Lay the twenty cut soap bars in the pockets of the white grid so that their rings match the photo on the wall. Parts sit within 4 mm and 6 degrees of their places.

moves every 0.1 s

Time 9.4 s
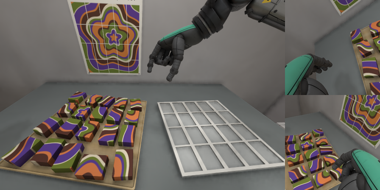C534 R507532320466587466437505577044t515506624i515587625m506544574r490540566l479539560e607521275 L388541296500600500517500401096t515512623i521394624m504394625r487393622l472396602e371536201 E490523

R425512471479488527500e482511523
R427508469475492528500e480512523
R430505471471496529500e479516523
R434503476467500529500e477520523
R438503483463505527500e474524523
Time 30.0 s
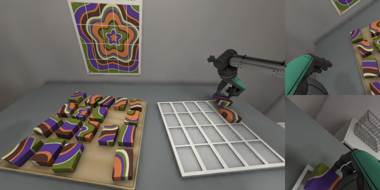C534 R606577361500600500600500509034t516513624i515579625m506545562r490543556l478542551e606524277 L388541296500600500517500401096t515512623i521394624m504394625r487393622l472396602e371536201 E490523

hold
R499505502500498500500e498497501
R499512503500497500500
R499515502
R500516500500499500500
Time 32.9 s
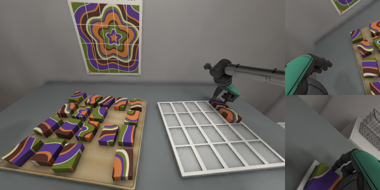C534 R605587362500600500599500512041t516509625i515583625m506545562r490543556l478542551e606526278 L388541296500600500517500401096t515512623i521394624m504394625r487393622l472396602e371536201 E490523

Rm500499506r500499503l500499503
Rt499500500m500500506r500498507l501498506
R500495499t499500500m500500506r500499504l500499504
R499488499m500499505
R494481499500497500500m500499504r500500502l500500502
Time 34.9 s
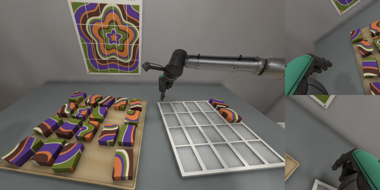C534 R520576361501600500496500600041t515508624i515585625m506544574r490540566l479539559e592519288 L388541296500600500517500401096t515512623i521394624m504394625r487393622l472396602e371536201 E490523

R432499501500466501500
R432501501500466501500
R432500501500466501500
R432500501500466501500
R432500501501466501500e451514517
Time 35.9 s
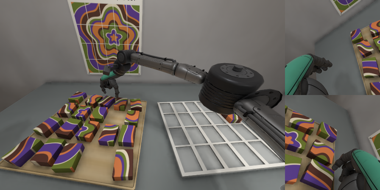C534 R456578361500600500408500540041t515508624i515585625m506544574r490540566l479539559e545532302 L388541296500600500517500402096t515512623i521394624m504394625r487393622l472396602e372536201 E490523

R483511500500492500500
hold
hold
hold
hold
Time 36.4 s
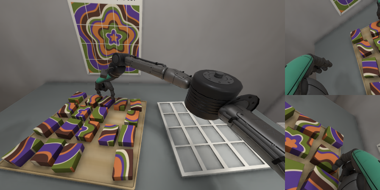C533 R452581361500600500406500533041t515508624i515585625m506544574r490540566l479539559e539535301 L388541296500600500517500401096t515512623i521394624m504394625r487393622l472396602e371536201 E490523

hold
hold
R501500501
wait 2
R500501499500499500500
R500506498
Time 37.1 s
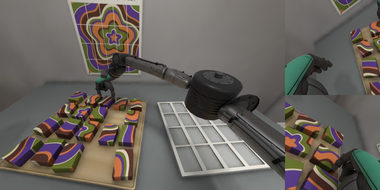C533 R452581361500600500406500533041t515508624i515585625m506544574r490540566l479539559e539535301 L388541296500600500517500401096t515512623i521394624m504394625r487393622l472396602e371536201 E490523

R500512498500499500500
R500514498
R500513499
R500510500
R500508500e500501500
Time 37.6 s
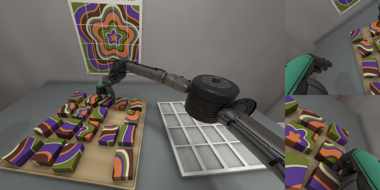C534 R452587361500600500405500532041t515508624i515585625m506544574r490540566l479539559e539539301 L388541296500600500517500401096t515512623i521394624m504394625r487393622l472396602e371536201 E490523

R500504500e500499500
Re501499500
hold
hold
Rt500504500i500495500
hold
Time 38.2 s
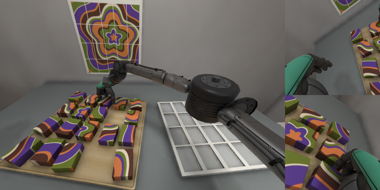C534 R452588361500600500405500532038t515510625i515583625m506544574r490540566l479539559e539538301 L388541296500600500517500401096t515512623i521394624m504394625r487393622l472396602e371536201 E490523

Rt500504500
Rt500503500i500502500
Rt500499500
Rt500504500i500494500m500500499
Rt501509499i501487499m500500497r500500497l500500498
Rt501514498i501483498
Ri501486498m500500497r500500497l501500497
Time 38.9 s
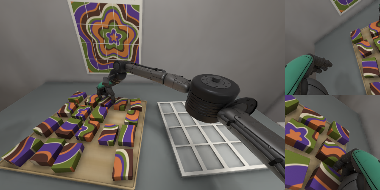C534 R452589361500600500405500532033t515513624i515579625m506544572r490540564l479539558e539538301 L388541296500600500517500401096t515512623i521394624m504394625r487393622l472396602e371536201 E490523

Rt501516498i502485498m500500497r500500497
R500495500m500500497l501501498
R500488500m500500497r500500497l500500498
R501477499m500500497l500500498
R504468499m500500497r500501497l500500498
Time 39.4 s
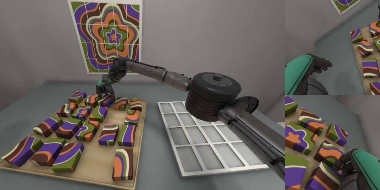C534 R452584360500600500405500532033t515513624i516579626m506544567r490540560l479540554e540536301 L388541296500600500517500401096t515512623i521394624m504394625r487393622l472396602e371536201 E490523

R517464496500499500500
R534469490500497500500m500500497r500501498l500501498e542482502
R553478486500496500500e561487501
R565488483500495500500m500501498r500501498l500501498e570494496
R571495481499494500500e573501489
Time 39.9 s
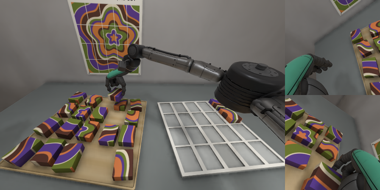C533 R471572356500600501404500527033t515513624i516579626m506544563r490541557l478541552e562530301 L388541296500600500517500401096t515512623i521394624m504394625r487393622l472396602e371536201 E490523

R573498480499494500500e570504483
R572499480499494500500r499501499l500501500e563506479
R572500481499494500500e559506473
R573500480499494499500
R573500480499494499500
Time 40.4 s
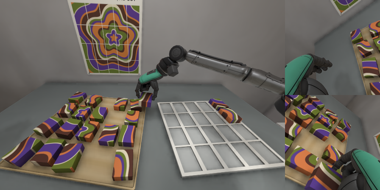C533 R507572347500600501402500518033t515513624i516579626m506545563r490542556l478542551e594533290 L388542297500600500517500401096t515512623i521394624m504394625r487393622l472396602e371536201 E490523

R572500480499494500500
R572500480499495500500
R573500480499495499500
R573500480499494499500
R572500481499494500500
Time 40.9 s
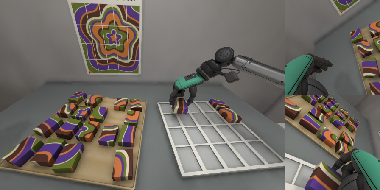C533 R543571337500600501400500509033t515513624i516579626m506545563r490543556l478542551e614537270 L388542297500600500517500401096t515512623i521394624m504394625r487393622l472396602e371536201 E490523

R572501480499494500500
R573500480499494499500
R573500480499494499500
R572500481499494499500t502515498i500485498r500501500
R572501481499494500500
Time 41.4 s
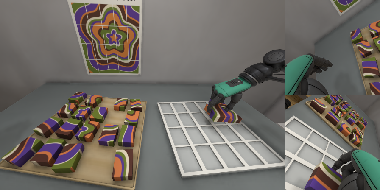C533 R579572328500600501400500499033t515513624i515579625m506545563r490543556l478542551e623538252 L388542297500600500517500401096t515512623i521394624m504394625r487393622l472396602e371536201 E490523

R568503481499495500500
R561507483499496500500
R549511487500496499500
R534513491500497499500t501514498i502486498
R520512494499498499500
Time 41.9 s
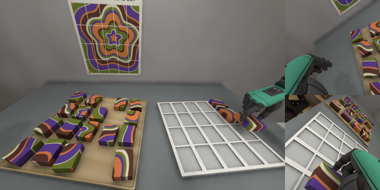C533 R607576320499600501400499492033t516513624i514579625m506545563r490543556l478542551e625538245 L388542297500600500517500401096t515512623i521394624m504394625r487393622l472396602e371536201 E490523

R509506497t500513498
Rt500513499
hold
hold
R499506501500498500500
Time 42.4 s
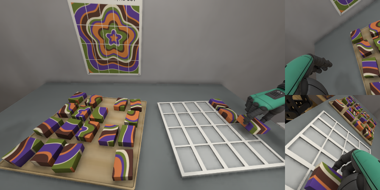C533 R609577320500600500400500491034t516513624i515579625m506545563r490543556l478542551e625538244 L388542297500600500517500401096t515512623i521394624m504394625r487393622l472396602e371536201 E490523

R498513502500497500500
R498518502
R500518501500499500500
R500516499
R500513499
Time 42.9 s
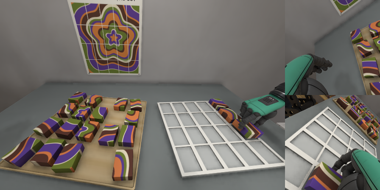C533 R609586320500600499401500488034t516513624i515579625m506545563r490543556l478542551e625539245 L388542296500600500517500401096t515512623i521394624m504394625r487393622l472396602e371536201 E490523

R500509500
R500506500t499514498
R500503500
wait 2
Rt500507500i501493500
Rt501500500i500499500
Rt500499500i500501500
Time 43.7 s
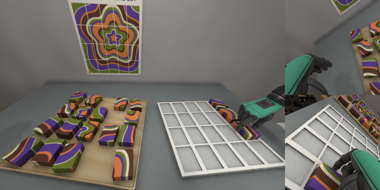C533 R609588321500600500401500488035t516512624i515580625m506545563r490543556l478542551e625539246 L388542297500600500517500401096t515512623i521394624m504394625r487393622l472396602e371536201 E490523

Rt500499500i500502500
Rt500498500i500502500
Rt500497500i500502500
Rt500497500i500503500
Ri500503500m500499504r500498503l501498502
Rm500498507r500499503l500499503
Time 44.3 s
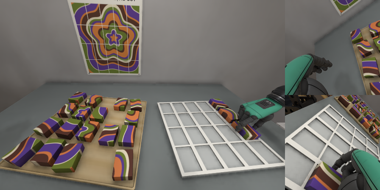C533 R609589320500600500401500488041t515508624i515584625m506544565r490542557l478541552e625539245 L388542297500600500517500402096t515512623i521394624m504394625r487393622l472396602e371536201 E490523

Rt500501500m500498507r500498506l501498505
R500496500m500500506r500500504l500499504
R500489500m500501504r500499503
R497481501m500501503r500500502l500500502
R490475504r500500502
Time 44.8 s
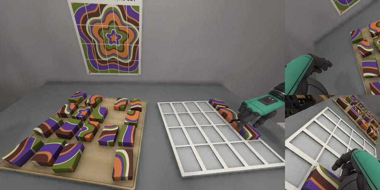C533 R608583321500600500401500488040t515509624i515585625m506543573r490541563l478540557e625539246 L388542297500600500517500401096t515512623i521394624m504394625r487393622l472396602e371536201 E490523

R478476509500501500500m500500501r500500502l501500502
R465481516500502500500r500500502
R453488522500503500500
R444493525500503500500r500499501
R438497525500503500500r500499501
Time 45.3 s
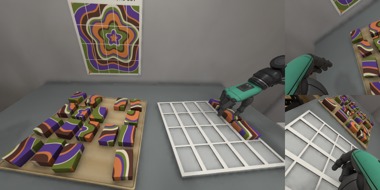C533 R586576330500600499400500492040t515509624i515585625m506543574r490540565l479540559e622539254 L388542297500600500517500402096t515512623i521394624m504394625r487393622l472396602e371536201 E490523

R436498524501503501500
R435499522501504501500e487500528
R434500520501504501500
R433500517501504500500
R433501513500504500500
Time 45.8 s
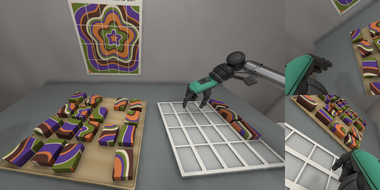C533 R553576340500600500400500498040t515509624i515585625m506543574r490540566l479540559e615540269 L388542297500600500517500401096t515512623i521394624m504394625r487393622l472396602e371536201 E490523

R432500508500504500500
R431500503501504501500e479498526
R431499498501504501500
R432499495501504500500
R433500491501504500500
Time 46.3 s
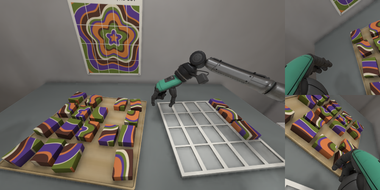C533 R518576340501600500400501505040t515509624i515585625m506543574r490540566l479540559e603540283 L388541296500600500517500402096t515512623i521394624m504394625r487393622l472396602e371536201 E490523

R433502487501504501500e473497522
R439504485500504501500e473496520
R447507485e475497517
R459510488501502500500
R471512491501502500500
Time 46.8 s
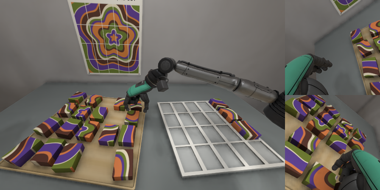C533 R492579333501600500400501510040t515509624i515585625m506543574r490540566l479540559e590538293 L388542296500600500517500402096t515512623i521394624m504394625r487393622l472396602e372536201 E490523

R484510495
R494506498
hold
R500500500
hold
R500503500t499497500i500502500
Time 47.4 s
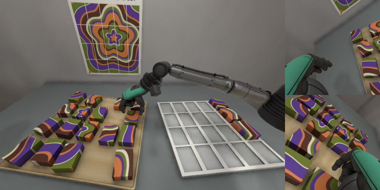C533 R488581332500600500401500511040t515509624i515585625m506543574r490540566l479540559e587539294 L388541296500600500517500401096t515512623i521394624m504394625r487393622l472396602e371536201 E490523

R501509502
R501514502500499500500t500498500i500502500
R501515501
R500512500
R500509500
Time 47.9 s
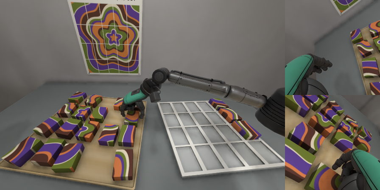C533 R489588333500600500400500510043t515507624i515587625m506543574r490540566l479540559e587542294 L388541296500600500517500401096t515512623i521394624m504394625r487393622l472396602e371536201 E490523

R500505500
R500503500
hold
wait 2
Rt500505500i500495500
hold
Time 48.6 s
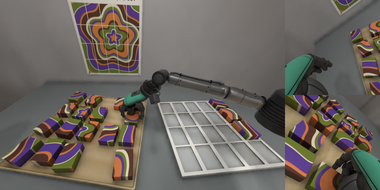C533 R489589333500600500400500510042t515508624i515586625m506543574r490540566l479540559e587543294 L388541296500600500517500401096t515512623i521394624m504394625r487393622l472396602e371536201 E490523

hold
Rt500504500i500495500
Ri500495500
Rt500503500i501500500
Ri500497500
Rt501508499i501491499m500500498r500501498l500500499
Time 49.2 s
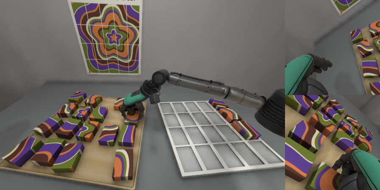C533 R489589333500600500400500510035t515513624i515581626m506543574r490540566l479540559e587543294 L388541296500600500517500401096t515512623i521394624m504394625r487393622l472396602e371536201 E490523

Rt501513498i501485498m500500497r500500497l500500497
Rm500500497l501500497
R500495499t500515498i501484498m500500497r500500497
R500488499m500500497r500500497l501501498
R501477500t501515498m500500497l500500498
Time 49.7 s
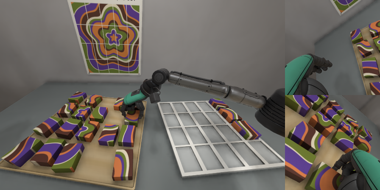C534 R489587333500600500400500510033t515513624i515579625m506544569r490540562l479540556e587542294 L388541296500600500517500401096t515512623i521394624m504394625r487393622l472396602e371536201 E490523

R504468500m500500497r500500497l500500498e502485499
R518465500500499500500i502485498m500500497l500500498
R537469500500498500500
R556479500500497500500m500500497r500501498l500501498
R568489499500496500500
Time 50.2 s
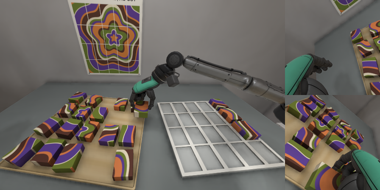C533 R502573333500600501400500507033t515513624i515579625m506544565r490540559l479540553e596538289 L388542297500600500517500401096t515512623i521394624m504394625r487393622l472396602e372536201 E490523

R573496497499496500500e541501465
R575499495499496500500m500501499r500501499l500501499e538500462
R574499493499496500500e535501459
R575500490499496499500
R575500488499496499500r499501499
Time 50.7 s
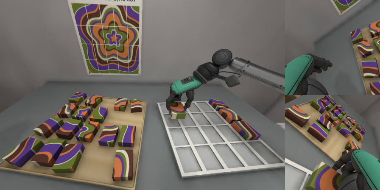C533 R539572331499600500400499500033t515513624i515579625m506545563r490542557l478542551e614539269 L388542297500600500517500401096t515512623i521394624m504394625r487393622l472396602e371536201 E490523

R574501486499496499500
R573500484500496500500
R573501482500496500500
R569503482499496499500
R561507483499497499500
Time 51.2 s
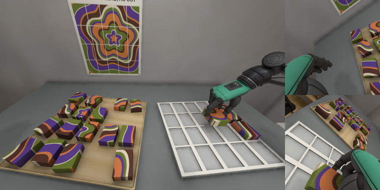C533 R575573323499600501400499494033t515513624i515579625m506545563r490542556l478542551e623538250 L388542297500600500517500401096t515512623i521394624m504394625r487393622l472396602e371536201 E490523

R548511486499497499500
R535513490
R521511494
R509506498
hold
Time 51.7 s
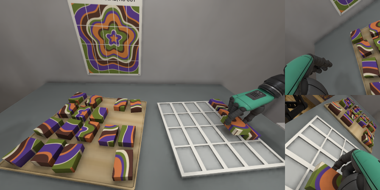C533 R591578319500600500400500491033t515513624i515579625m506545563r490542556l478542551e625537243 L388542297500600500517500402096t515512623i521394624m504394625r487393622l472396602e371536201 E490523

hold
hold
R500506499500499500500
R500513499500498500500
R500517499
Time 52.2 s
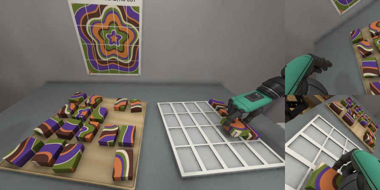C533 R591581318500600500401500490033t515513624i515579625m506545563r490542556l478542551e625538243 L388542297500600500517500402096t515512623i521394624m504394625r487393622l472396602e371536201 E490523

R499517500
R500515499
R500512499
R500509500
R500506500
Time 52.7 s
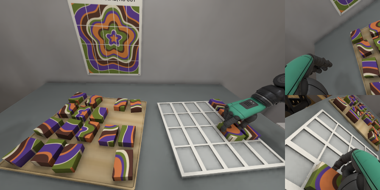C533 R591588318500600500401500490033t515513624i515579625m506545563r490542556l478542551e625538243 L388542297500600500517500401096t515512623i521394624m504394625r487393622l472396602e371536201 E490523

R500503500
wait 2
R500501500t501507499i501493499
Rt500499500i500499500
Ri500501500
Rt500499500i500502500
Rt500498500i500502500
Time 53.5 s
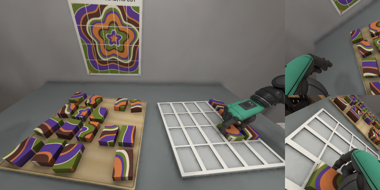C533 R591589319500600500401500489037t515511624i515582625m506545563r490542556l478542551e625538243 L388542297500600500517500402096t515512623i521394624m504394625r487393622l472396602e371536201 E490523

Ri500502500
Rt500498500
Rt500498500
R500495500t500498500
R500488500t500498500
R496480499t500499500m500500501
R489474499t500501500m500499505r500498503l500500503
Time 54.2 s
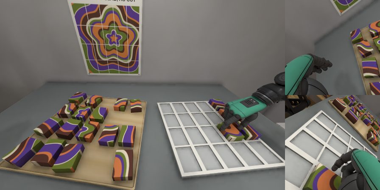C533 R590585318500600500401500489040t515509624i515583625m506545563r490542556l478542551e625538243 L388542297500600500517500402096t515512623i521394624m504394625r487393622l472396602e371536201 E490523

R475475499500501500500m500498507r500498506l501498505
R459480500500502501500m500499507r500499505l501497505
R445488500500503501500m500500506l501498504
R436494499500503500500r500500502l500500503
R431498499500503500500r500500502l500500502
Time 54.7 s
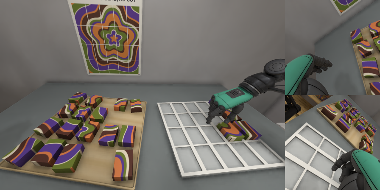C533 R569576318500600500400500493038t515510624i515583625m506543573r490540562l479539557e624538247 L388542297500600500517500402096t515512623i521394624m504394625r487393622l472396602e371536201 E490523

R429499499500504500500m500500501r500500502l500500502
R428500499500504501500r500500502e490502532
R428500498501504501500r500500502
R429499499501504501500
R428500498500504501500
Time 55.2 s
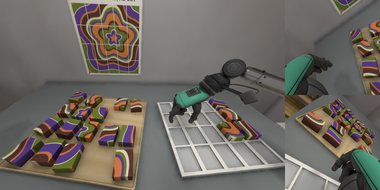C533 R533576317500600500400500499038t515510624i515583625m506543574r490540565l478539559e617539264 L388542297500600500517500402096t515512623i521394624m504394625r487393622l472396602e371536201 E490523

R428500499500503501500e470499545
R428500499501503501500e464497545
R428500500501504500500e459496544
R428500499501504500500e454496542
R428500499501504501500e450495538
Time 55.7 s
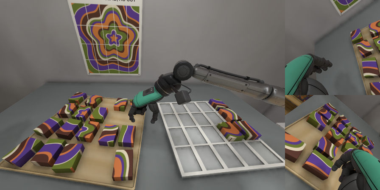C533 R496576316500600500400501505038t515510624i515583625m506543574r490540566l478539559e598538287 L388542297500600500517500402096t515512623i521394624m504394625r487393622l472396602e371536201 E490523

R429500499501504501500e444494534
R429500500501504501500e441493529
R429502499501504500500e437494524
R433504499501503500500e440495517
R441507499501503501500e446498511
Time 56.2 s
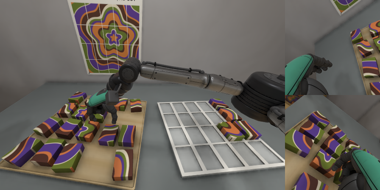C533 R461576315501600500401501511038t515510624i515583625m506543574r490540566l478539559e568535301 L388542297500600500517500401096t515512623i521394624m504394625r487393622l472396602e371536201 E490523

R454510500e458501506
R468514501500502501500
R482512502
R492507501501501500500
hold
